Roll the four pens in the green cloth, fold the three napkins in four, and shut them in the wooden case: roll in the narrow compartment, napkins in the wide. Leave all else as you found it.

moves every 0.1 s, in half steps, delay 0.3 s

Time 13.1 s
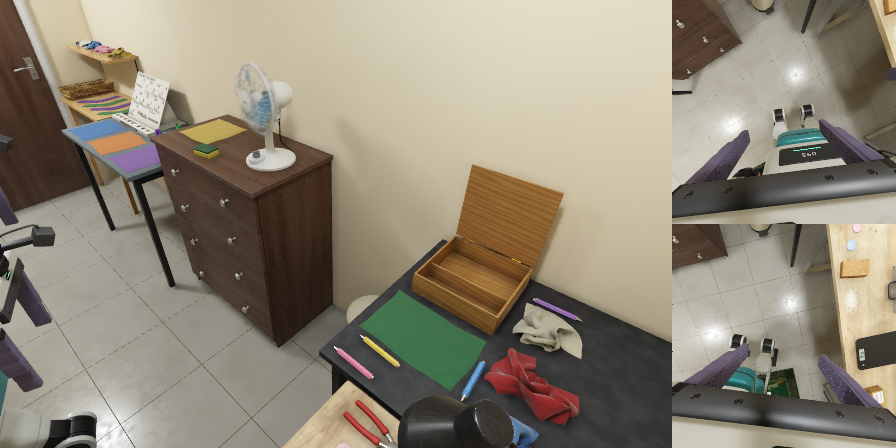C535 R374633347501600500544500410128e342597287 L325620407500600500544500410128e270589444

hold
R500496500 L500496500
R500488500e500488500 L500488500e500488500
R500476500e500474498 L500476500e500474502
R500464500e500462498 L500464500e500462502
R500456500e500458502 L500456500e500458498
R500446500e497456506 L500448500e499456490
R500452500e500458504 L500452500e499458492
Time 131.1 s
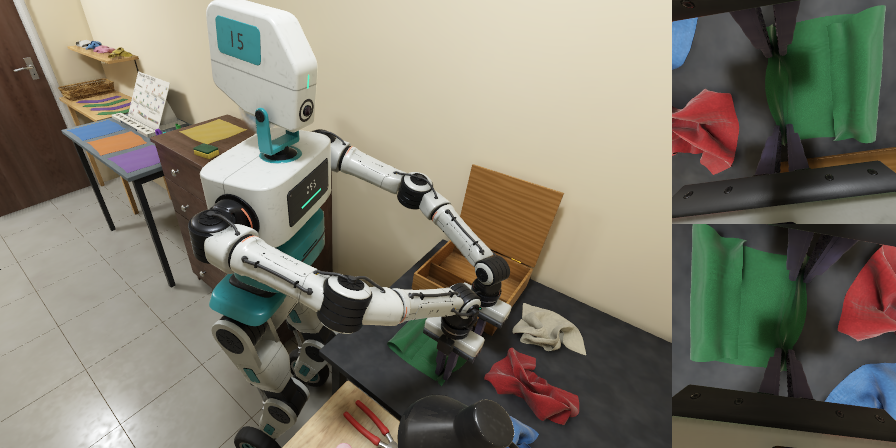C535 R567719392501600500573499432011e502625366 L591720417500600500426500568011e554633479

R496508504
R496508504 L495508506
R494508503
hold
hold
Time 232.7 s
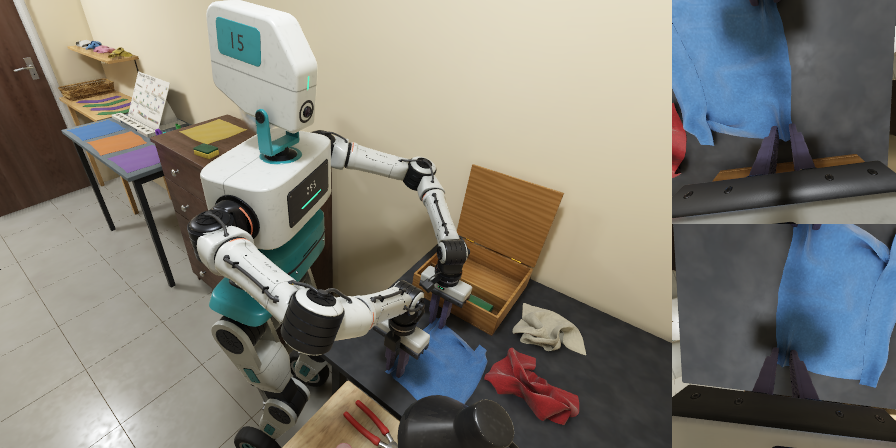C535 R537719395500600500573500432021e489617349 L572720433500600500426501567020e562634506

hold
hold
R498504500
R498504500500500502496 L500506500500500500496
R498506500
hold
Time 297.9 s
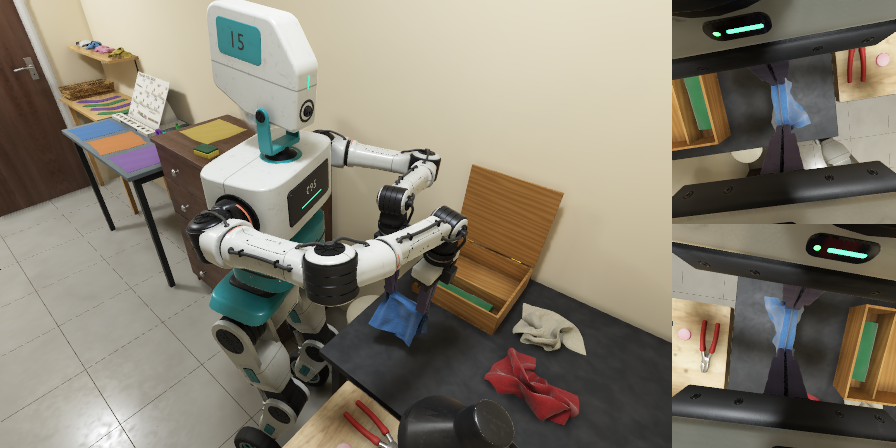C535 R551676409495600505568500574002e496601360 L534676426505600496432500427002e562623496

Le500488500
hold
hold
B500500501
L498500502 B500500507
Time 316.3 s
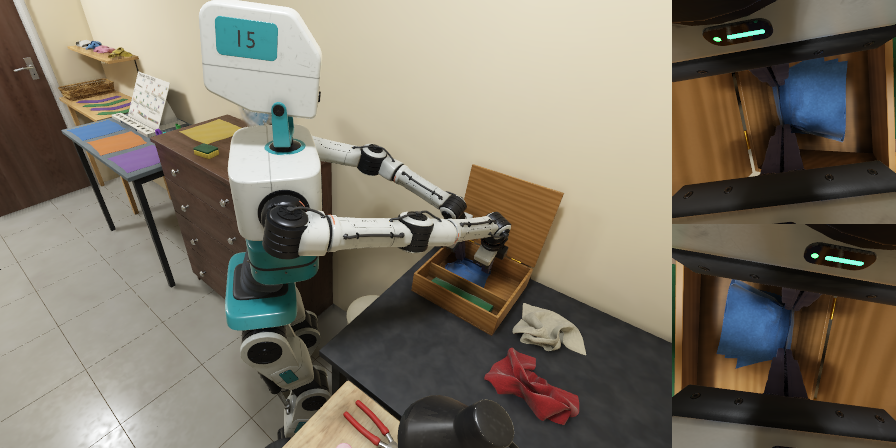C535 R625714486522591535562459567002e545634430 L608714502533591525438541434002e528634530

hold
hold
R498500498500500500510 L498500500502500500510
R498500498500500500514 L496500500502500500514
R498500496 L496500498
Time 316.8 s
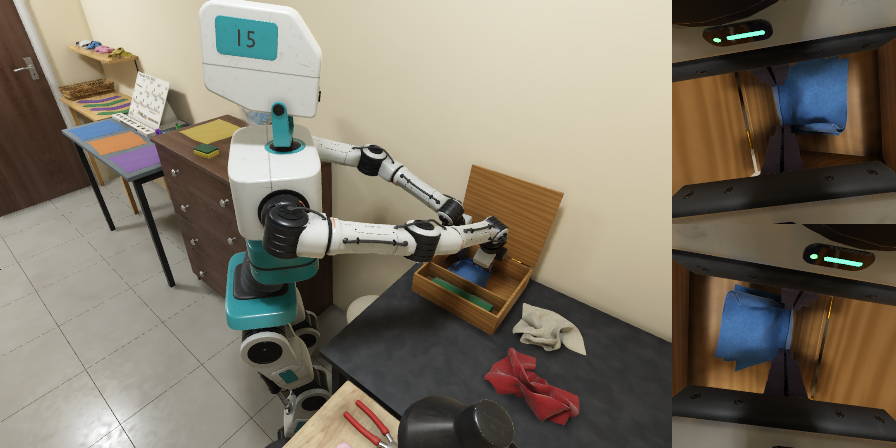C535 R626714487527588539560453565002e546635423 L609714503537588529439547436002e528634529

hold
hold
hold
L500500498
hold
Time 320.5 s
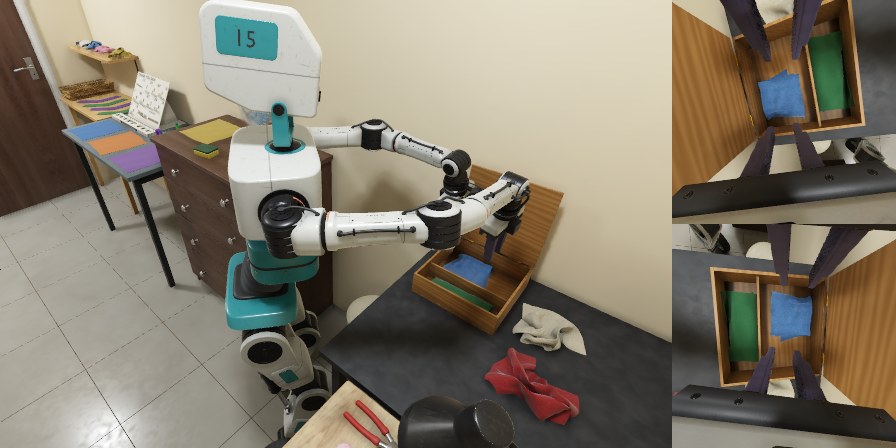C535 R614680463511598519578480560033e550609403 L593680491519597512429522433035e529616538

R490496424495532510500e492490461 L471492505499512508500
R490498422495532510500e488484460 L471494507499514508500
R488500422497534508500e485490452 L471498507497518508500
R486502422497536508500e481494450 L469500509499522508500
R486504422495536506500 L469500511499524508500
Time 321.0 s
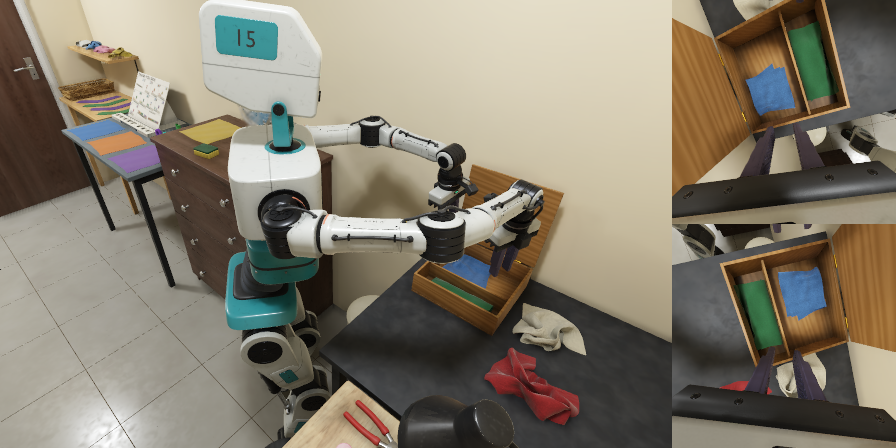C535 R612678443507599513593488536033e548607391 L586677492514599509421516441035e528615543

R486508422495536506500 L469500511499526506500
R484512424497538506500 L467500510497526506500
R482516426497538506500 L467500510497526506500
R482518430495536506500 L468500515499526506500
R481520434496534504500 L470500515499526506500e491498527
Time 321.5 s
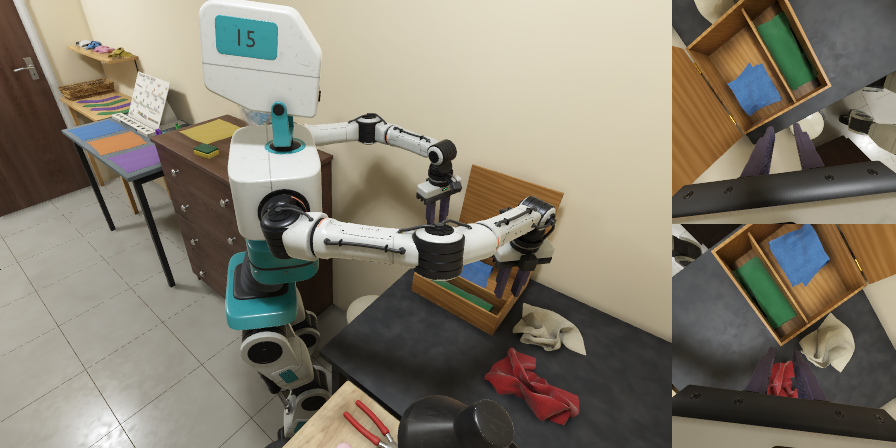C535 R609680422505600508600494503033e543605378 L578677495510599505409511460035e526616550

R483522436496532504500 L470500515499524506500e491496523
R482524440498532504500 L470500513499522506500e492498521
R482524446498530504500 L472500513499522506500
R484524448498528504500e484502478 L474500513499520506500
R485522454498524504500 L476500514499518506500
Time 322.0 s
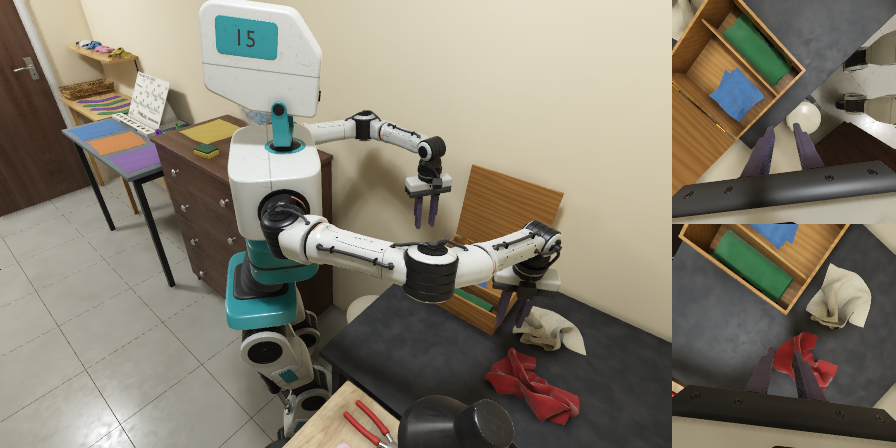C535 R605685403504600503595498470033e537607366 L569677498505600502402506483035e523616558

R486522460498522504500 L478500514500516504500
R486522466498520504500 L481500512500514504500
R487518470498518502500 L485500508500512504500
R492510483 L491500505500508502500
hold
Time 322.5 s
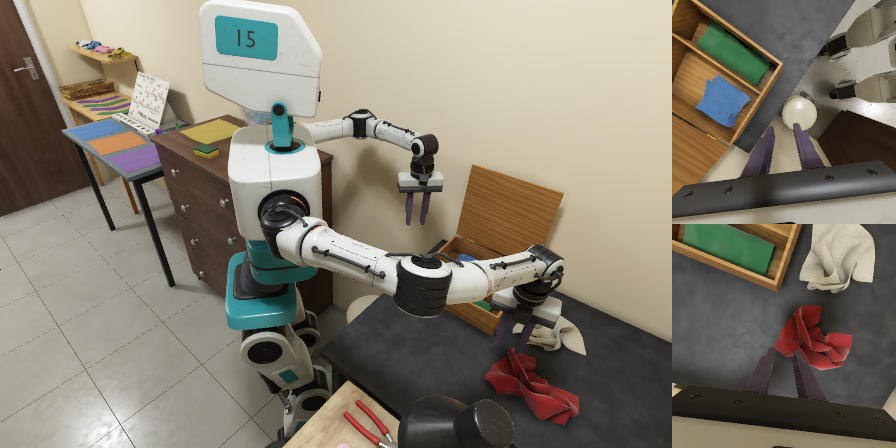C535 R600691390501600501585500448033e533608360 L562677502501600501400501501035e521617563

hold
R502500500
hold
R502500500500502500500
R508504505500508500500
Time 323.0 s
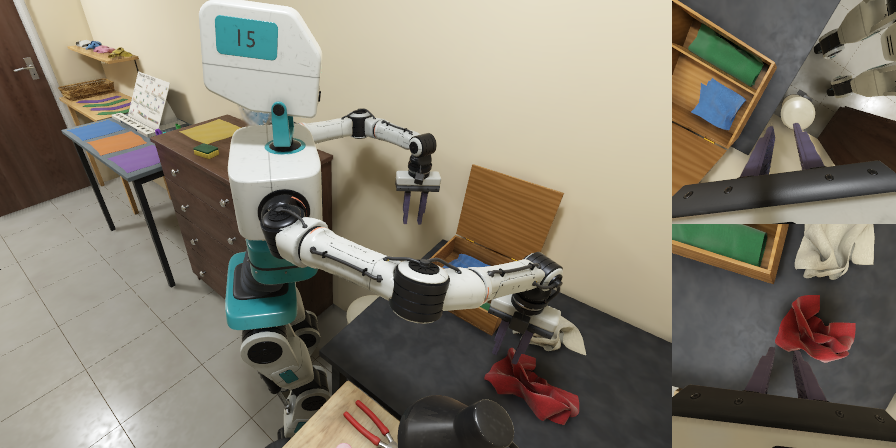C535 R599693387500600500582500443033e531609358 L561677503500600500400500506035e520617565

R515510510502514498500
R523516515502520496500
R528518517502526496500
R532518518503528494500
R534520520503530494500
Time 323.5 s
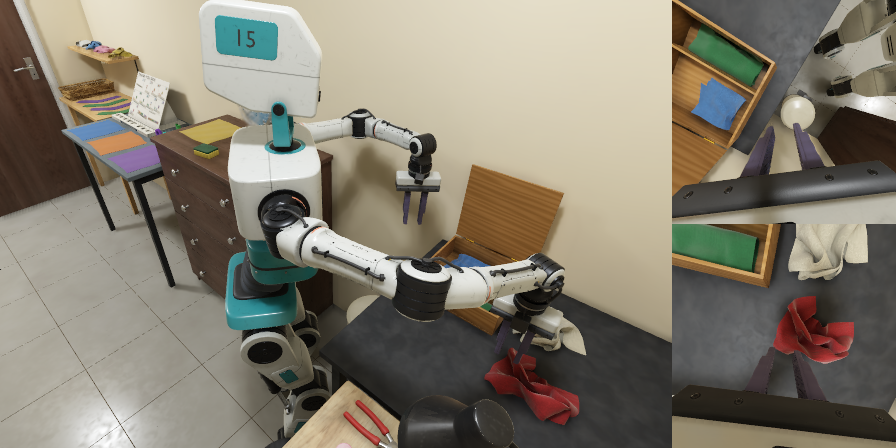C535 R601695388501600501577500437033e533610360 L561677502500600500400500505035e520617565

R534522520503532494500
R536522520505534492500e519506526
R536522520505532492500e517506526
R534520520503530494500
R532520518503528494500
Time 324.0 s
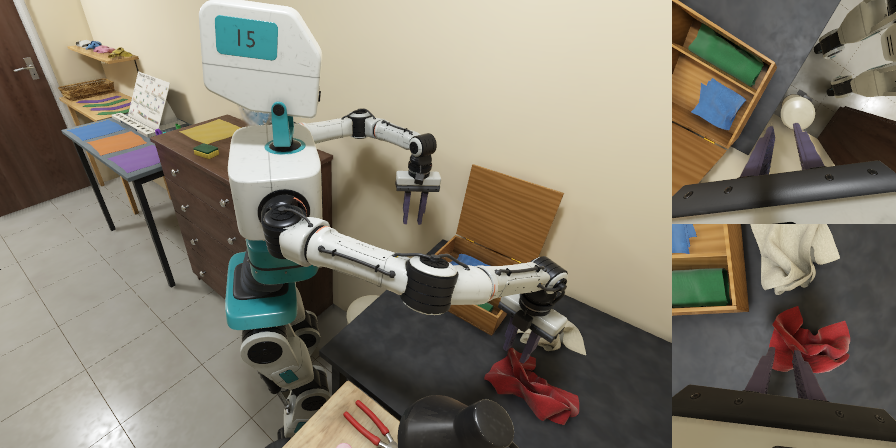C535 R610700394506600503556499417033e538614366 L561677502500600500400500505035e520617565

R530518517503526494500
R525516513502522496500
R519512510502518496500
R511506505
R504502502500504498500
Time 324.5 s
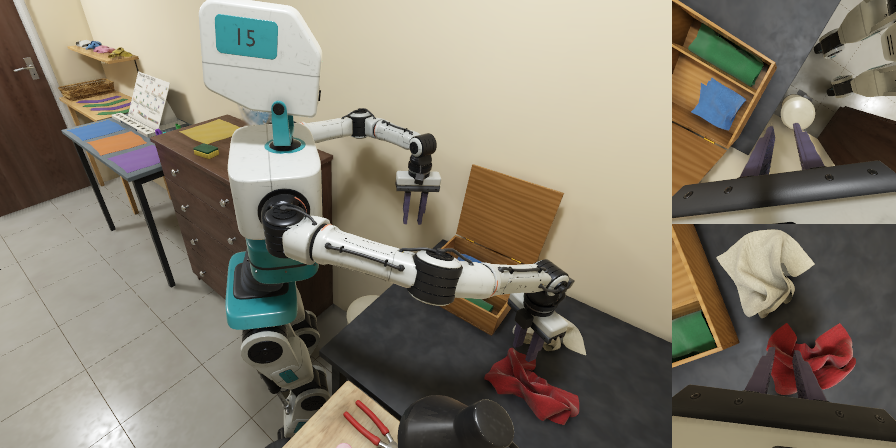C535 R619706399512599504532500405033e542617374 L561677502500600500400500505035e520617565

hold
hold
hold
hold
R502502500500490500500
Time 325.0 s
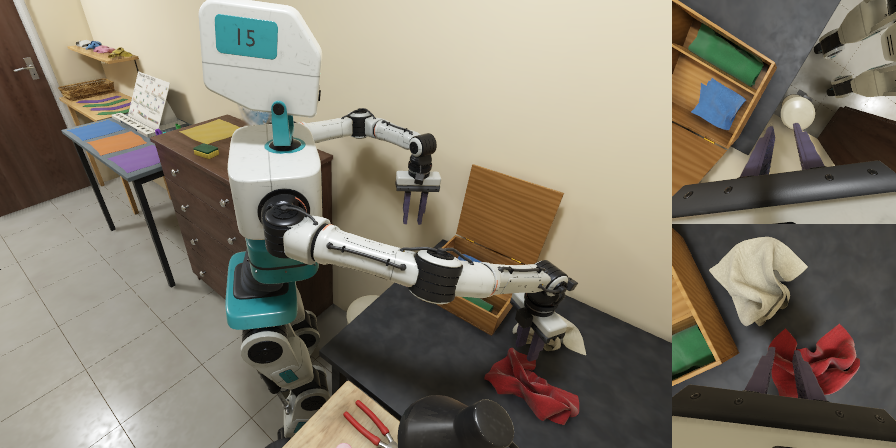C535 R621707400514599504525500403033e543618376 L561677502500600500400500505035e520617565

R506506503500480500500
R508510505500474500500
R508512503500470500500
R508512503500466498500
R510512505500462498500
R510514505502462500500
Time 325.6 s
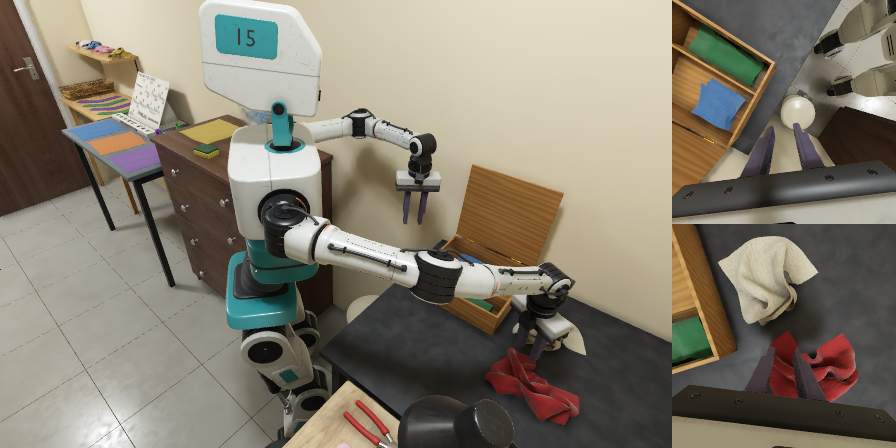C535 R622709401513599506540500408033e544620377 L561677503500600500400500505035e520617565

R512514503502462500500
R510512503500464498500
R508510505500468498500
R508510503500472498500
R506508503500478498500
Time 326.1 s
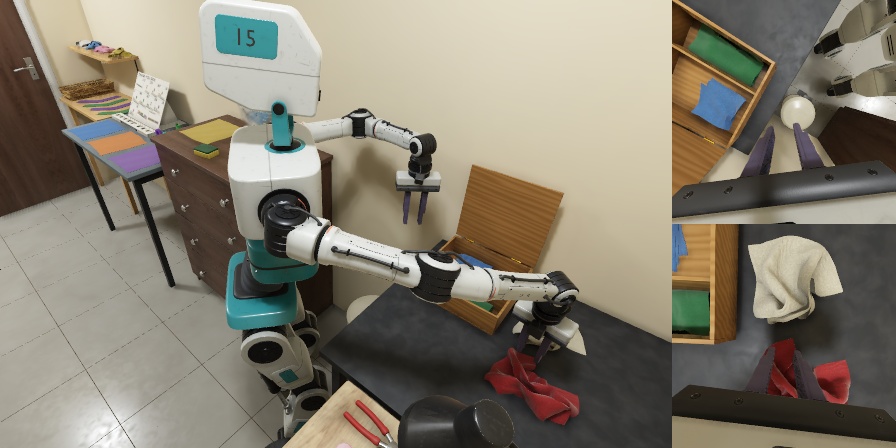C535 R625712402510599511569501428033e545626384 L561677502500600500400500505035e520617565

R504504500500488500500
hold
hold
hold
hold
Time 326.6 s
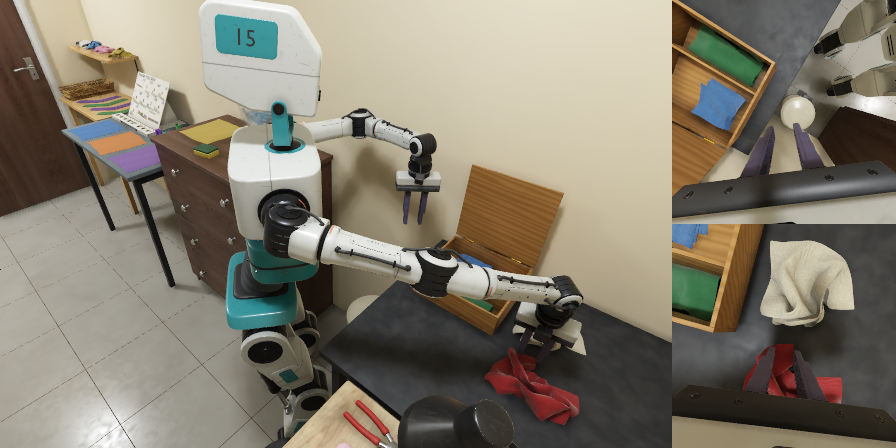C535 R626714402509599513582501443033e547630391 L561677502500600500400500505035e520617565

R500500500
R500506502
R497516506
R495524508
R496522504
R500514500
R500506500500500498497
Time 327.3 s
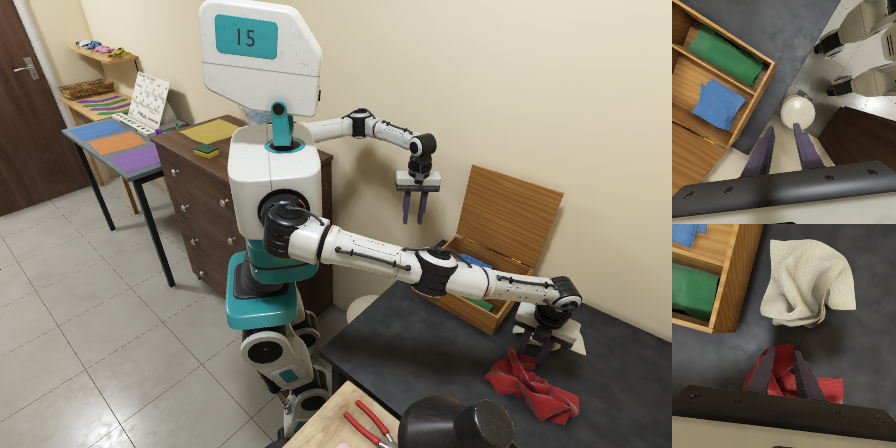C535 R626716403509599513582501442033e547631392 L561677502500600500400500505035e520617565

R500502502500500500508
R500498498
hold
hold
hold
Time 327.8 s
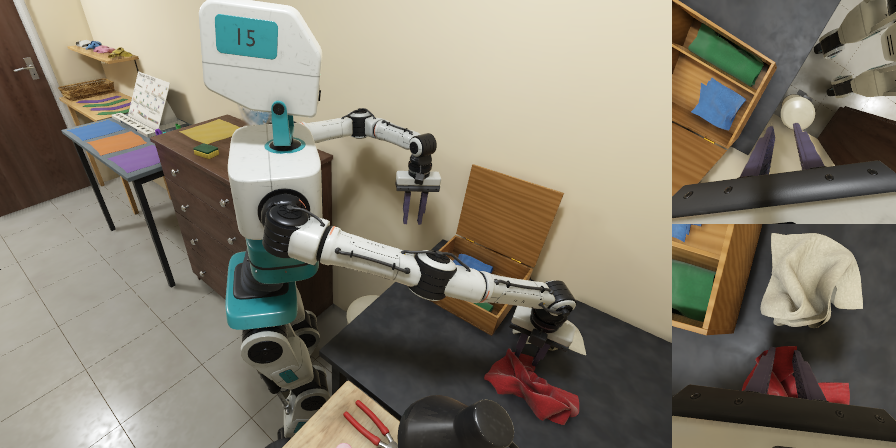C535 R625719403509599513582500442030e547632393 L561677502500600500400500505035e520617565

hold
hold
R500502500
R500504500
hold
R500504502
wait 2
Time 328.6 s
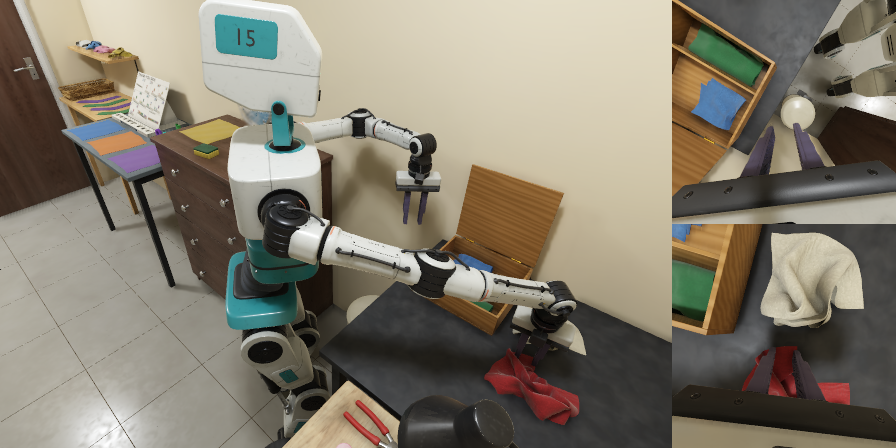C535 R625719403509599513582501442031e547633394 L561677502500600500400500505035e520617565

R500504500500500500496
hold
R500506502
hold
hold
hold
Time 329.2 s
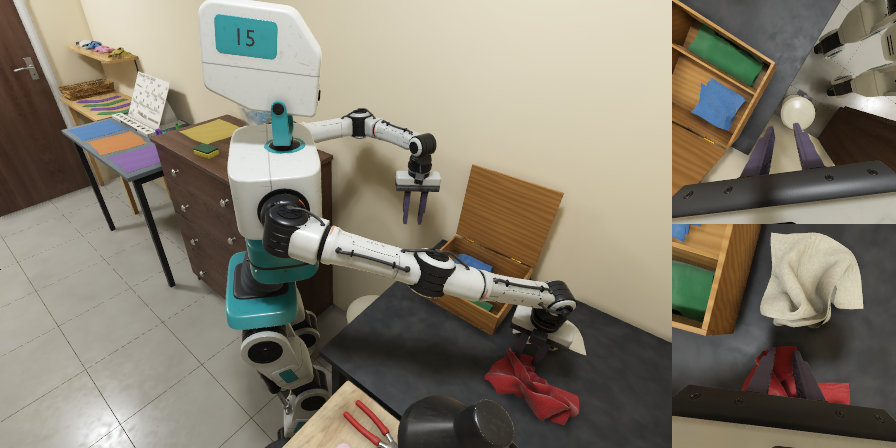C535 R625719403509599513582500442027e547633394 L561677502500600500400500505035e520617565

R498506502500498500496
hold
R498504500500500500496
R500506502
R500506500500500500496
hold
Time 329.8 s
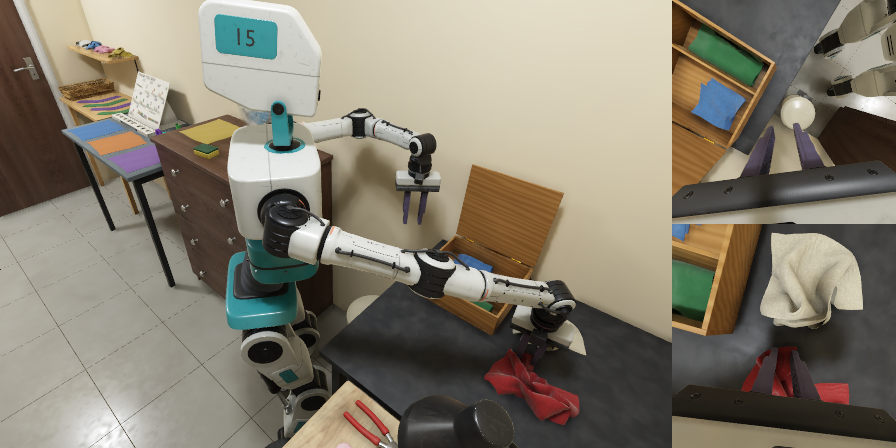C535 R625719403509599513582500443023e547633393 L561677502500600500400500505035e520617565

R498506500502500502495
hold
R498506500500500500500
hold
R498506500500500500497
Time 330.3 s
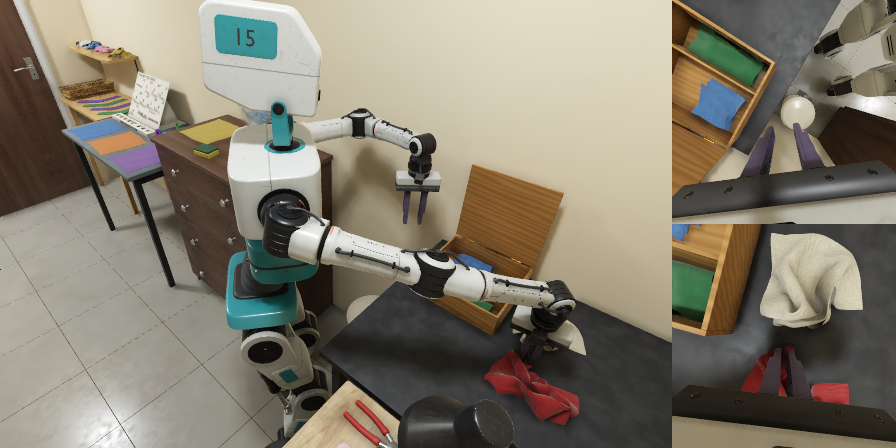C535 R625719403509599513582500442011e547633394 L561677502500600500400500505035e520617565

R498506500500500502506
R498506500500500502497
hold
hold
R498508502500500500508
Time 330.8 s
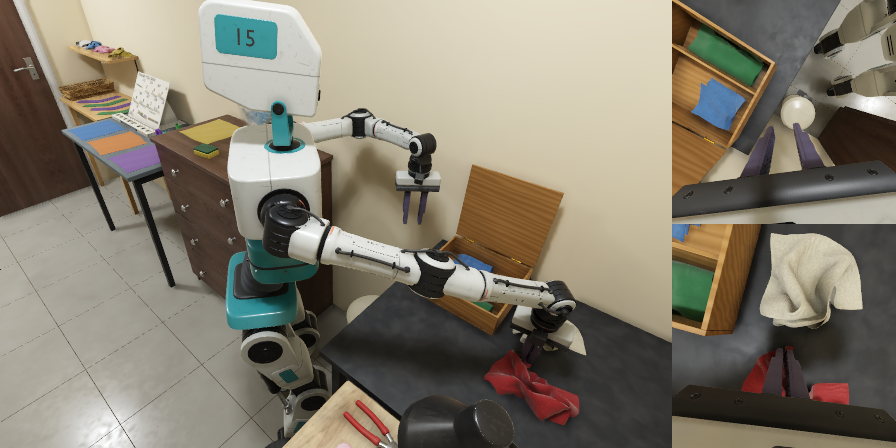C535 R625719403509599513582500442006e547633394 L561677502500600500400500505035e520617565

R498508502500500500495
hold
hold
R498506502
hold
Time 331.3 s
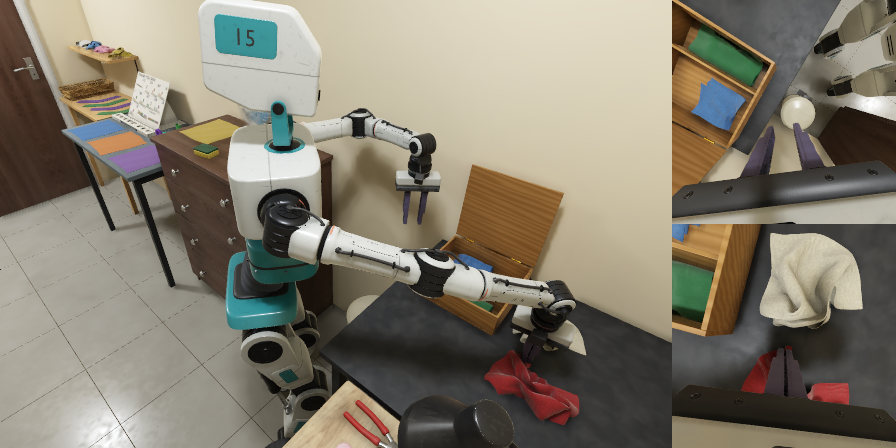C535 R625719403509599513582500442002e547633394 L561677502500600500400500505035e520617565

hold
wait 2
R498496500500498500500
R494484499
R494472497500498500500
R494464497
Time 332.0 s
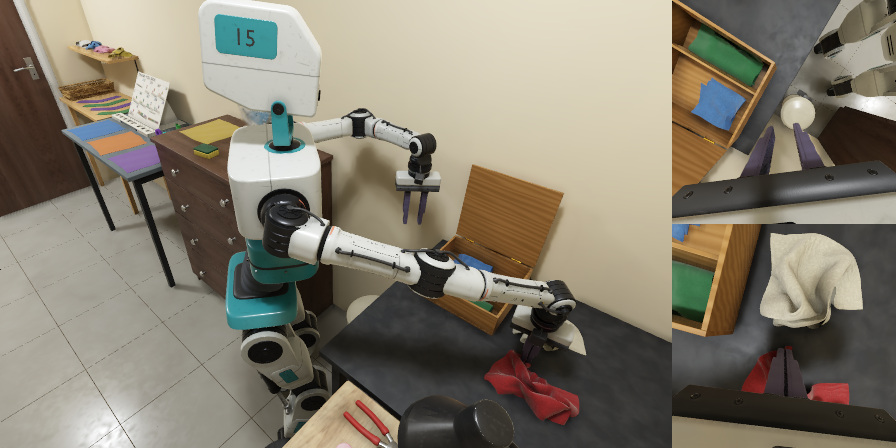C535 R625719403509599513582500442002e547633394 L561677503500600500400500505035e520617565

R494460499502496500500
R494462499
R494468497500498502500
R494474499500498502500
R496484502
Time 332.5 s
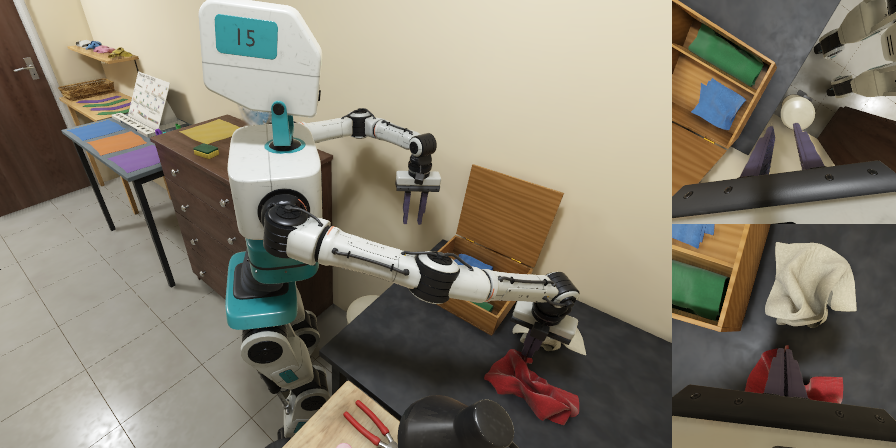C535 R624712403509599513583499444002e546627385 L561677503500600500400500505035e520617565

hold
hold
hold
R494488503498492500500
R485474504496486500500
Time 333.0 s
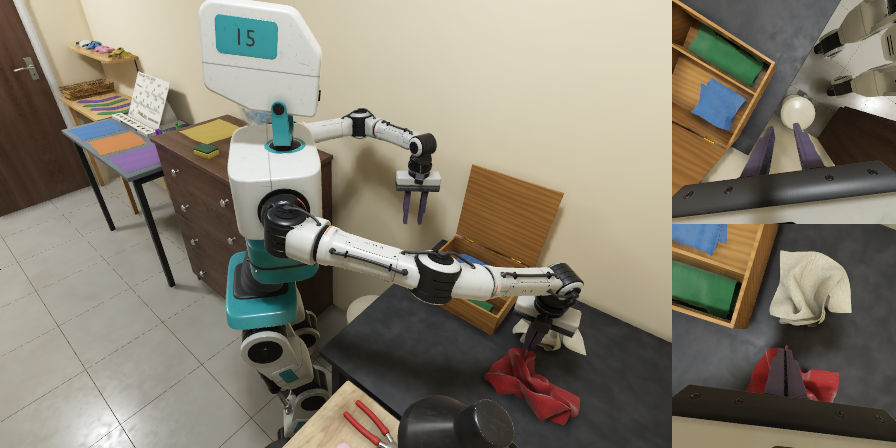C535 R623706403508599513584500445002e545624381 L561677502500600500400500505035e520617565

R479464506494482499500
R477464506494480499500
R475462507494478499500
R471462507494478499500e489468475 Le500500502
R467468508492476499500
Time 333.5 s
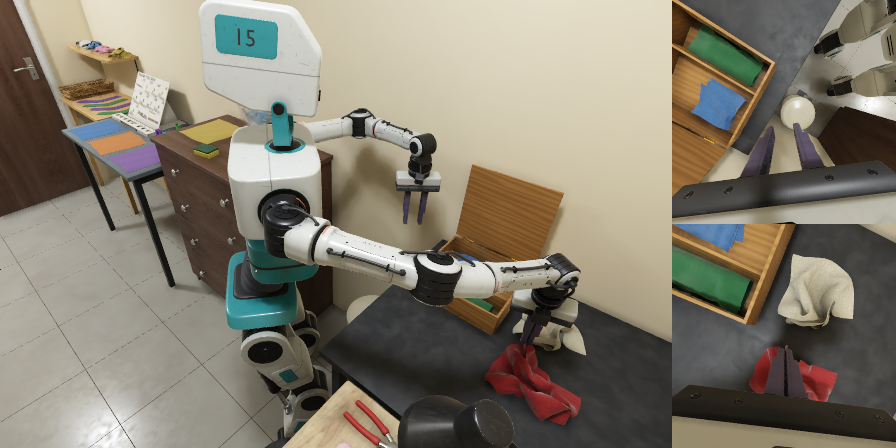C535 R620700404508599511589498455002e544621377 L561677502500600500400500505035e520617565

R465474510492472501500 L500500500
R463482510494470501500
R459488508496470504500
R455492509496468504500
R453492509496466504500
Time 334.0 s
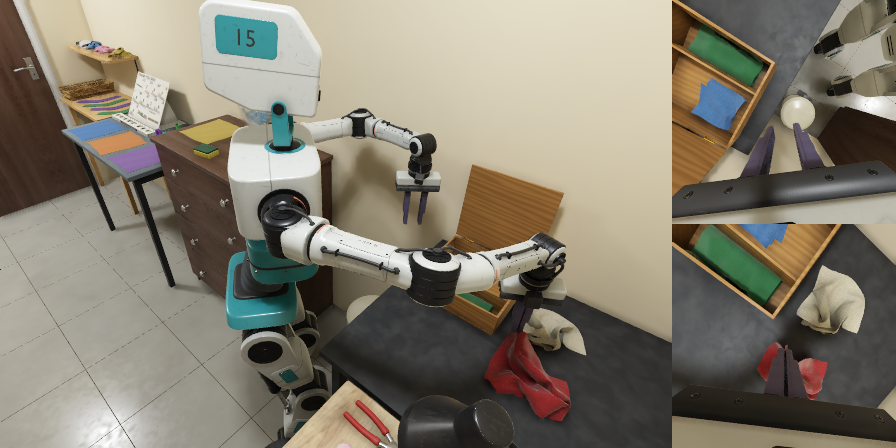C535 R611691406507600506597494477002e540613370 L561677502500600500400500505035e520617565

R451494511498464504500
R447496508498464504500
R445496506496464504500e484488480
R445496506496464504500
R443498506497464506500
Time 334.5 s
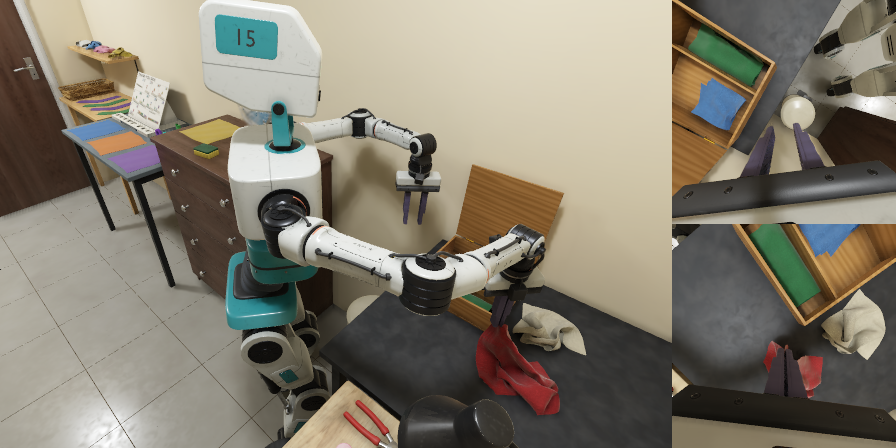C535 R599689408504600503600496509002e536611364 L561677502500600500400500505035e520617565

R443500504498464504500
R441502504498466502500
R441504504500468502500
R443506502500468502500
R444508500500468502500
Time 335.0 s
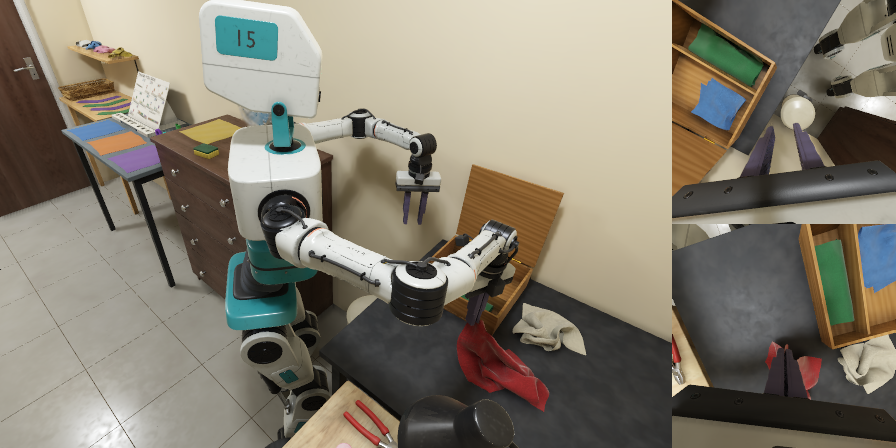C535 R583689409501600500591499542002e531610357 L561677502500600500400500505035e520617565

R444510500500470502500e476502477
R446512500502472502500e476498479
R448512498502474500500
R452512497500476500500
R456510497500478500500
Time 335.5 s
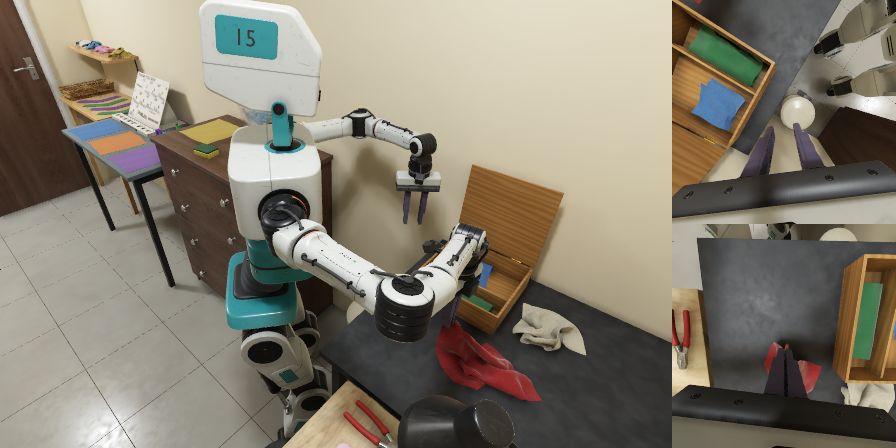C535 R568690410500600500575500567002e524611350 L561677502500600500400500505035e520617565

R458512497500480502500
R462510498500482502500
R466510498500486502500
R480506498500492500500
hold
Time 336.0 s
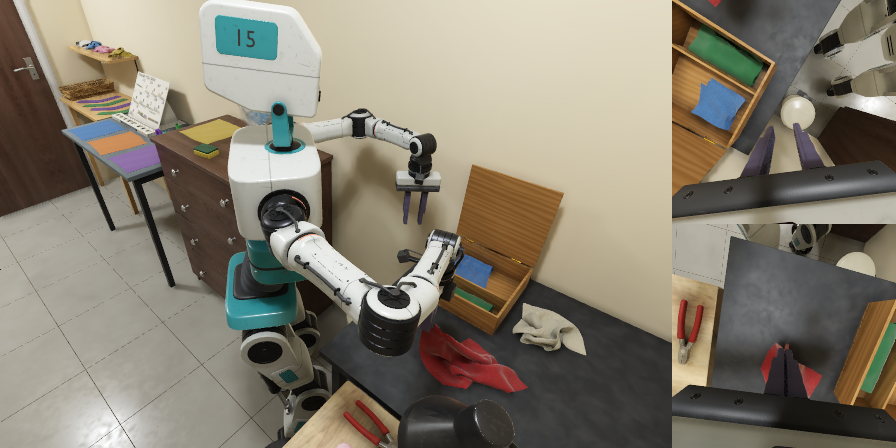C535 R555694409500600500559500581002e518612345 L561677502500600500400500505035e520617565

hold
hold
hold
L500500498 B500500499
R502500502500498500500 B500500497
R502500504 L500500496500502500500 B500500495
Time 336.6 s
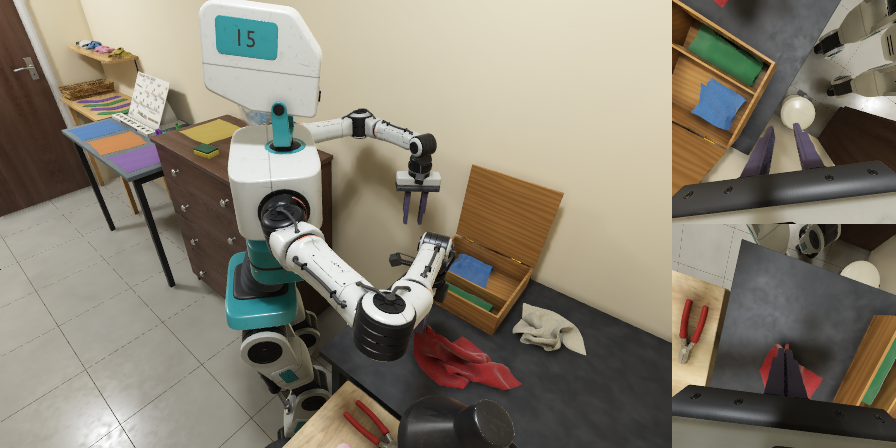C535 R552695408500600500555500584002e516613344 L561677502500600500400500505035e520617565

R502500504 L503500494 B500500494
R503500506500498500500 L503500494 B500500493
R505500509 L500500496 B500500492
R507500511500498500500 L500500496500502500500 B500500490
R507500511500496500500 L501500494 B500500488
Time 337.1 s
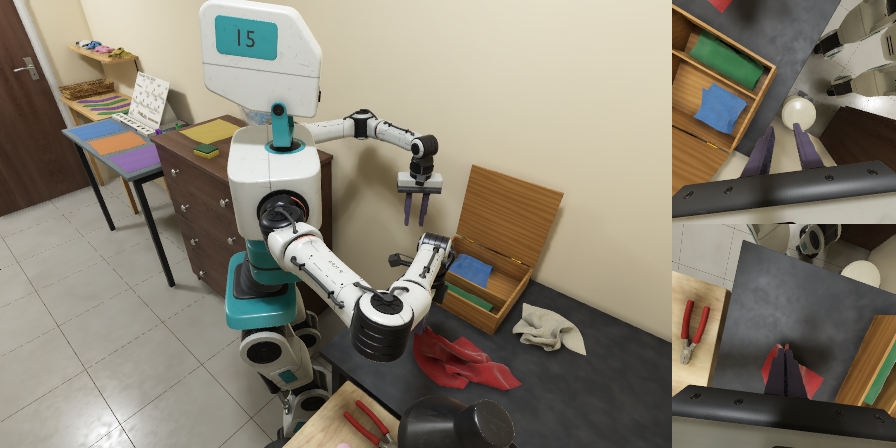C535 R551695408500600500555500583002e515613343 L562677500500600500400500508035e521617563

R509500513 L503500494 B500500487
R510500515500496500500 L503500494 B500500486
R510500517500494500500 L500500496500502500500 B500500485
R510500519500494500500 L500500496 B500500484
R512500519500494498500 L500500496 B500500483
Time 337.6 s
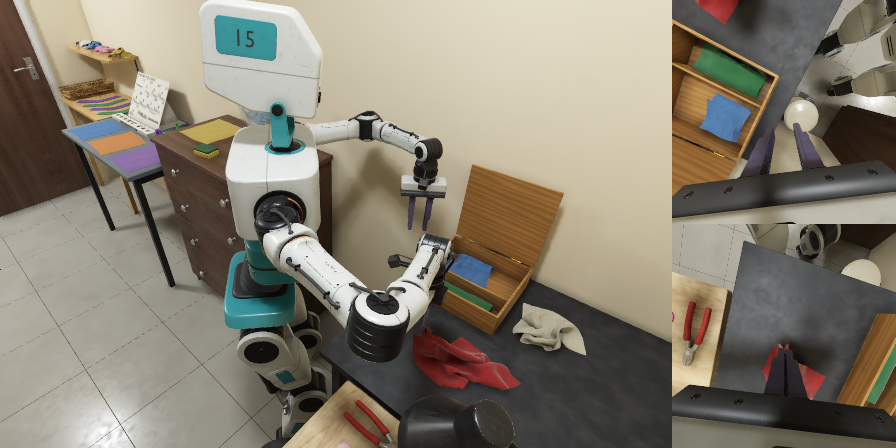C535 R551695407500600500556500583002e513613343 L563677494500600500401500513035e526617559

R514500522500494498500 L500500496 B500500481
R514500524500492500500 L500500496500502500500 B500500480
R515500526500492500500 L500500496 B500500480
R515500528500492500500e526492519 B500500479
R517500528500492500500e526490519 L500500498 B500500478
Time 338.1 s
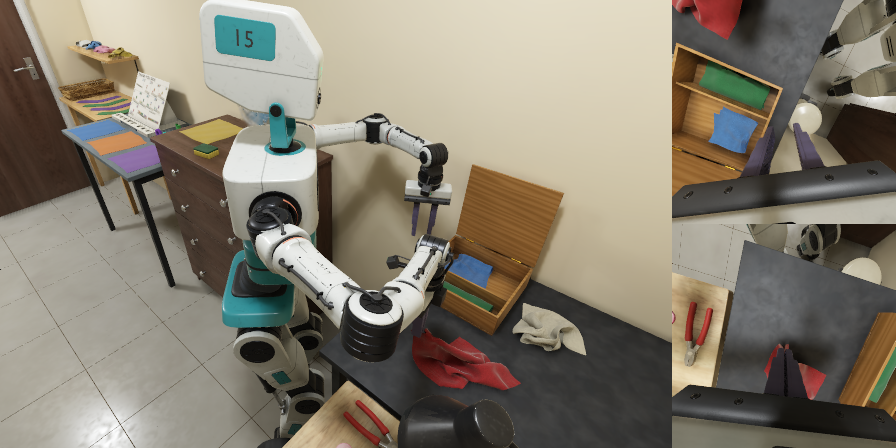C535 R550695405500600500557500582002e511612343 L565677485500600500402500521035e532617553

R519500528502492500500 L500500496 B500500478
R519502530502492500500 B500500477
R519500530500490500500 L500500496 B500500476
R519498530500490500500 L500500498498502500500 B500500476
R519500532500490498500 L500500498 B500500476
